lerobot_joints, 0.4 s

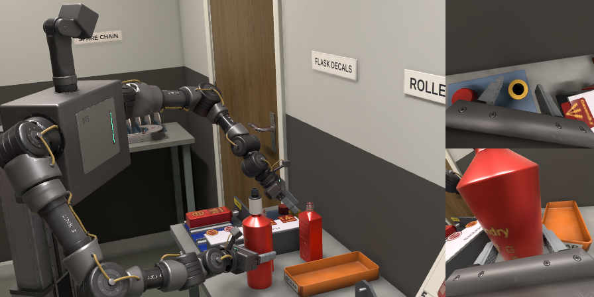R joints 30 13 -63 81 -7 -4 -148, 549 107 977, 49 85 -20, 87 -50 0, 77. L joints 75 63 -116 93 -14 -31 -64, 584 507 959, 64 12 -76, 19 -98 0, 67. Torso joints 910. Base. Camera 911 -1372 1738, -28 92 -28, 96 27 -7
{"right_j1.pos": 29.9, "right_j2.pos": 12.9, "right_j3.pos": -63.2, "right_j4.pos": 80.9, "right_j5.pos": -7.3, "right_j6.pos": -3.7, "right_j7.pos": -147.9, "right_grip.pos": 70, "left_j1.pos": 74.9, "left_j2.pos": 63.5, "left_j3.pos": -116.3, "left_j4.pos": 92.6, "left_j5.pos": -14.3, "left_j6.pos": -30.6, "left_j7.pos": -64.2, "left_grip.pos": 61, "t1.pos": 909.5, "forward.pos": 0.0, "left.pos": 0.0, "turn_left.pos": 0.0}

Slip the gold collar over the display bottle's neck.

{"right_j1.pos": 29.9, "right_j2.pos": 12.9, "right_j3.pos": -63.2, "right_j4.pos": 81.0, "right_j5.pos": -7.4, "right_j6.pos": -3.9, "right_j7.pos": -147.8, "right_grip.pos": 64, "left_j1.pos": 69.7, "left_j2.pos": 60.3, "left_j3.pos": -116.8, "left_j4.pos": 87.3, "left_j5.pos": -8.7, "left_j6.pos": -29.4, "left_j7.pos": -65.4, "left_grip.pos": 61, "t1.pos": 909.6, "forward.pos": 0.0, "left.pos": 0.0, "turn_left.pos": 0.0}
